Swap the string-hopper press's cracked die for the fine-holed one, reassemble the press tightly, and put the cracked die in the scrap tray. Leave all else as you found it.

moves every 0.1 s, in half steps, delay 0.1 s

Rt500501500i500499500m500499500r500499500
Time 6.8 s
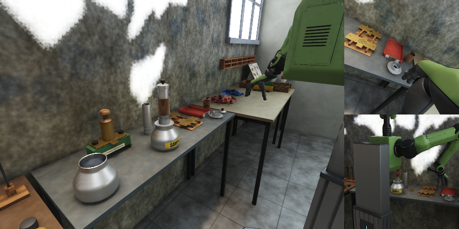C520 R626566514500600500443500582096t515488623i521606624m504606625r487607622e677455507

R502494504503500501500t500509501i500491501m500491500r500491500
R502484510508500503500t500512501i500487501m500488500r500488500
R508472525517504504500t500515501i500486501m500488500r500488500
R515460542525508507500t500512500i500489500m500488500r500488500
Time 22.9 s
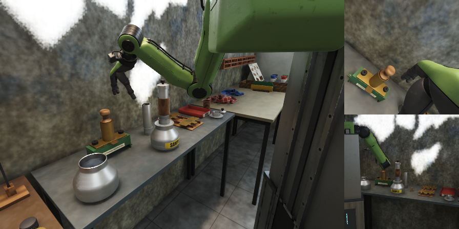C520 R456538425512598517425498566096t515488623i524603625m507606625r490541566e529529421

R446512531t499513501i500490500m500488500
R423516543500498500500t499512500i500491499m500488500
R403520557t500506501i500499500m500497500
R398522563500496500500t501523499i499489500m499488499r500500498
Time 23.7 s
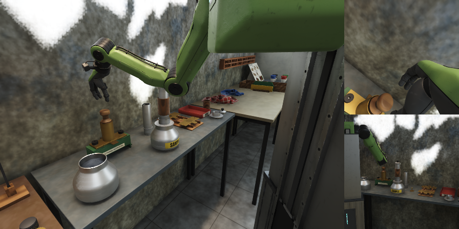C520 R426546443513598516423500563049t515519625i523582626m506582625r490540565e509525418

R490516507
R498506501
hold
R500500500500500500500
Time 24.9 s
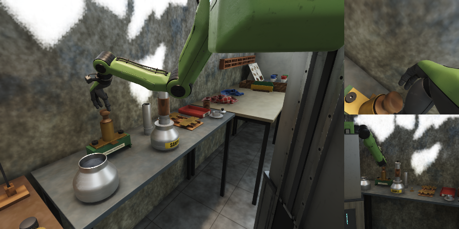C520 R426558444512598515422500562062t515508625i524585626m506585626r490540566e511527417

R500520500
R500512500
R500506500
R500502500500500500500
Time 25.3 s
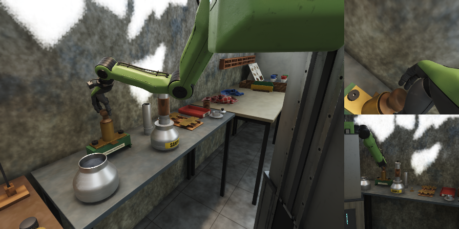C520 R426562444511598514421500562062t515508625i524585626m506585626r490540566e513528416

hold
Rt500503500i500497500m500496500
Rt500511500i500489500m500488500
Ri500489500m500488500
Rt500510499i500488499m500487499
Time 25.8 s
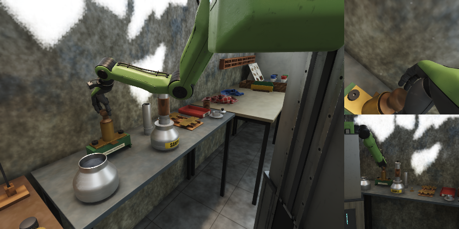C520 R426562444512598514421500562054t515512625i524581626m506580626r490540566e513528416

Rt500510499i500487499m500487499
Rt500498500i500490500m500499500
Rt501513498i499495499m500494498r500500499
Rt502529493i498491497m500489495r500500497
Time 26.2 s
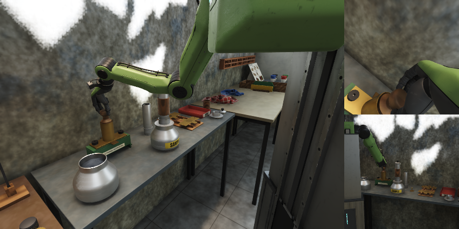C520 R426562445511598514421500562038t515517625i525570626m506570626r490540566e512528416

Rt503534490i497488496m500486494
Rt502526493i498490497m500489495r500500497
Ri498489497m500488495r500500497
hold
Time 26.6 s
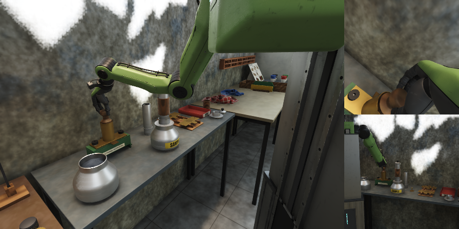C520 R426562445512598514421500562036t516520624i524571625m506571625r490541562e513528416

Rr500500497
hold
Rr500501497
R499496498
R499490498
R499480498500502500500r500501499
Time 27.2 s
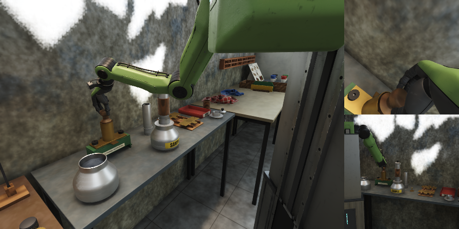C520 R426562444512598514421500562036t516520624i524571625m506571625r490541557e512528416

R499466498501504502500t501528492i498487497m499486495r500501499
R499450498501506502500t502532490i498485496m499484494r500501499
R501438497501508502500t502535488i498483495m499482493r500501499
R501426497500508500500
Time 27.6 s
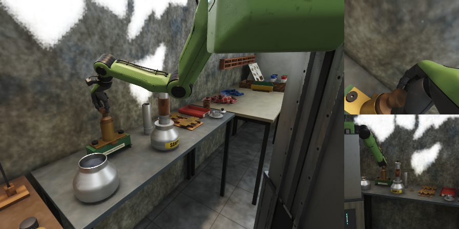C520 R426558445512598514423500564036t516520624i524571625m506571625r490542556e511527417

R501426497500508500500i497483495
R499430498500508500500
R501436497500506500500
R501442497500506500500
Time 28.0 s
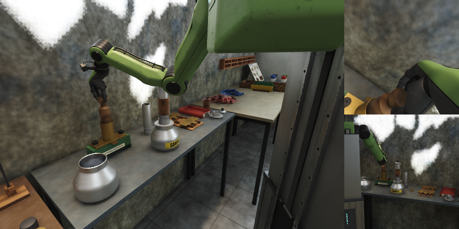C520 R426545445513598513427500568036t516521624i524571625m505571625r490543556e507524419

R502452496
R503468498
R504498499
hold
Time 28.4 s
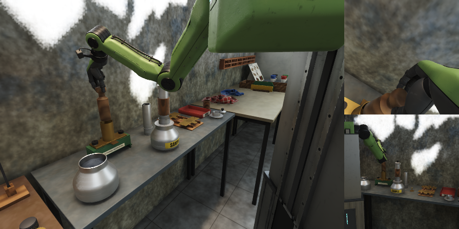C520 R426535444513598513429500570036t515521624i524571625m505571625r490543556e503521420

hold
hold
hold
R501498497
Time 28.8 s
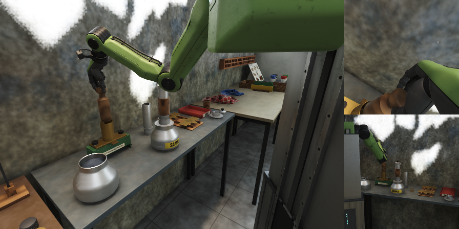C520 R426537445513598513429500570036t515521624i524571625m505571625r490543556e504521420

R501498497
hold
hold
R502494499500502500500t501529491i498485496m501485495
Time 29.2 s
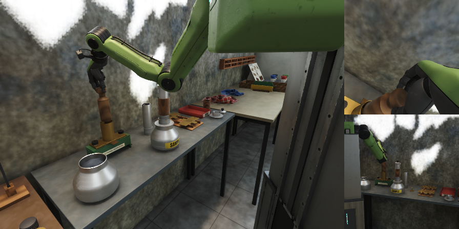C520 R426537444513598513429500570036t515521624i524571625m505571625r490543556e503521420

R501490497t500525492i498487496m501487495
R501490497t500523494i498488497m501488496
Rt501522494i498490497m500489496
Rt501520495i498491498m500490497
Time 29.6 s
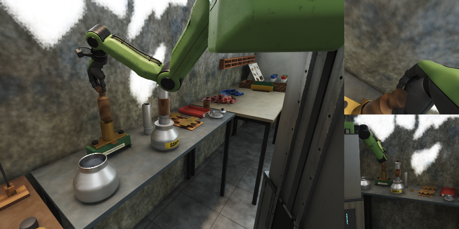C520 R426535444513598513429500571036t514520624i524570625m506571625r490543556e503521420

hold
Rt502518496i498491498
Rm500490497
R500498500
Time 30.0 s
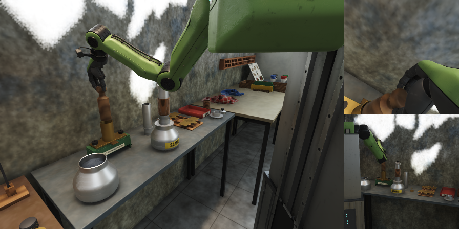C520 R426535444513598513429500571037t514520624i524571625m506572625r490543556e503521420

R498498501
Rt501518496i498492498m500491497
hold
hold
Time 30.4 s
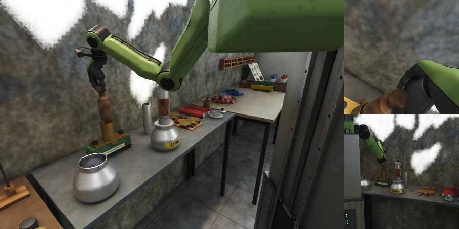C520 R426535444513598513429500571037t514520624i524571625m506572625r490543556e503521420

R498484497500498500500t502517497
R489474491500496500500
R468486473499482498500
R446514454498468497500
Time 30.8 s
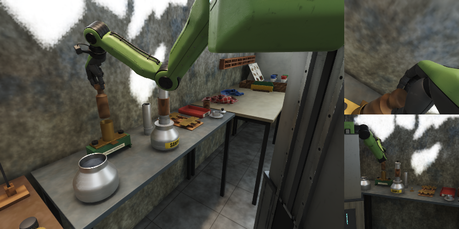C520 R424532443513598513427500569037t515519624i524571625m506571625r490543556e501520420

R434546436498458497500
R432570425497456499500
R437582419498456501500
R442584416498458501500
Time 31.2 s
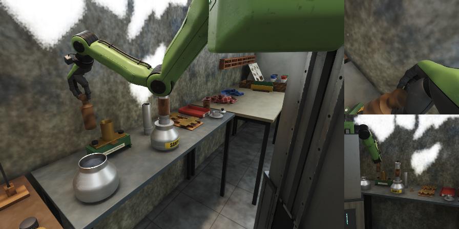C520 R411543430511598515411503545037t515519624i524571625m506571625r490543556e495523410

R449584412499460503500
R454584413499462506500
R462592417499466506500
R472596428499472506500
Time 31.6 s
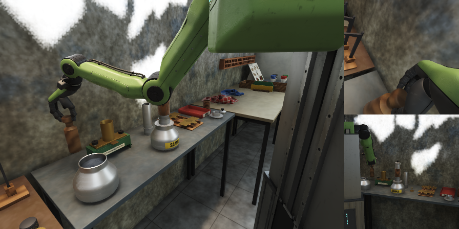C520 R399563411504599517401501515037t515519624i524571625m506571625r490543556e493528394

R484586451501482504500
R495570474499490503500
R501550490
R502534496
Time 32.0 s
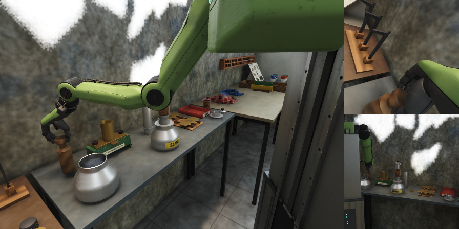C520 R397577404501599517400500506037t515519624i524571625m506571625r490543556e493529389

R500520500
R500514500t500513498i499494499m500494499
Rt500505500i500498500m500498500
Rt500499500i500501500m500501500
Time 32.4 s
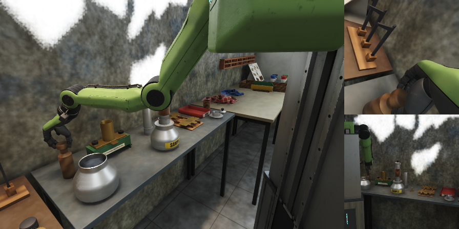C520 R397582404500599516400499506037t515519624i524571625m506572625r490543556e493529389

Rt500498500i500502500m500502500
Rt500497500i500503500m500503500
Rt500496500i500504500m500504500
Rt500492500i500509500m500509500r500498504
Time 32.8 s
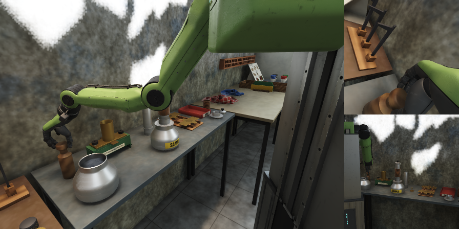C520 R397582404501599516400500506043t515516625i524574625m506574626r490543556e493529389

Rt500494500m500508500r500499505
Rt500497500i500506500r500499505
Rr500499506
hold
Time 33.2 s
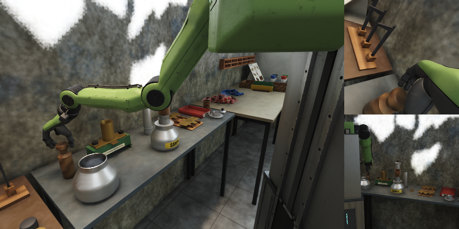C520 R397582404501599516400500506058t515510625i524583625m506583626r490541562e493529389

R500498500r500499504
R499496498
hold
hold
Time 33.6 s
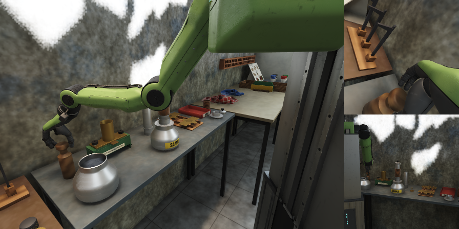C520 R397581404501599516400500506058t515510625i524583625m506583626r490540566e493529389

R500498500
hold
hold
R502492499
R502482499
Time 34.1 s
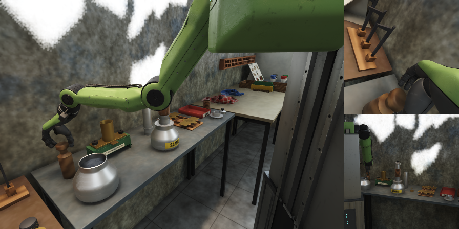C520 R397581404501599516400500506058t515510625i524583625m506583626r490540566e494529389

R500470500
R500466500
R500476500
R500490500
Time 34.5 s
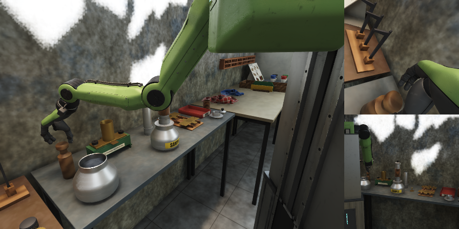C520 R397575404500599517400499506058t515510625i524583625m506583626r490540566e494529389

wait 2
Ri499501500
Rt500495500i498507501m499489496
Rt500487501i495515501m499470480
Rt500481499i494519499m500464462
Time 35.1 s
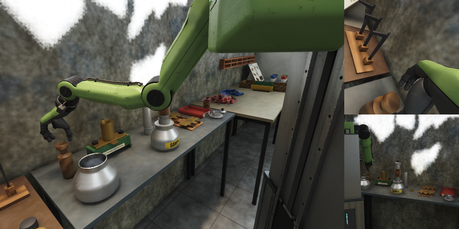C520 R397575404501599517400500506060t515507625i523588626m505576623r490540566e494529389

Rt500483498i493514497m501475459
hold
Rm501497489
Rm500499494
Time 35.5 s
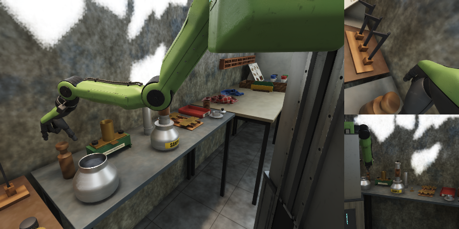C520 R397575404501599517400500506071t515489623i516605624m506544581r490540566e494529389

Rm500500496
hold
hold
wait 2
R503492505500502500500t500508502i500492502
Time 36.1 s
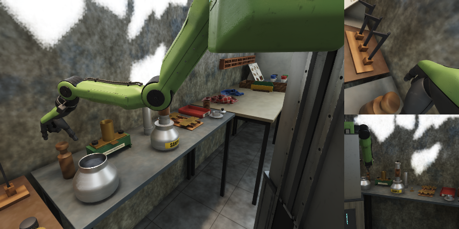C520 R397575404501599517400500506072t515488623i515606624m506543575r490540566e494529389

R509486513497508499500t500517502i500483502
R520490530496516501500i500484501
R530502545493526500500t500511500i500489500
R539514558491534501500t500508500i500490500
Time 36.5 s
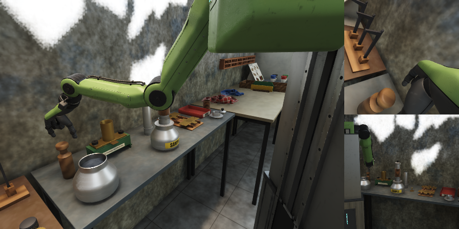C520 R401573409502599514402500517046t515504625i515588625m506543575r490540566e496530393

R543518570489540502500t500510499i500488500
R548522573491542504500t500510500i500490500
R547520572491540504500t500509500i500495500
R541522559493534504500t500501500i500496500m500500499
